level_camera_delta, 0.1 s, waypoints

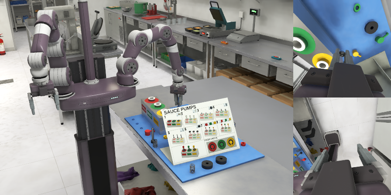R -473 578 1349, 0 100 0, -92 0 -40, 94. L 171 849 1989, 1 100 1, 91 -1 -42, 18. Base. Camera 1023, -2 37 93, 100 4 0

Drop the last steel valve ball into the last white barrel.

R500500500500500500500 L420490460500505501495 B499500500
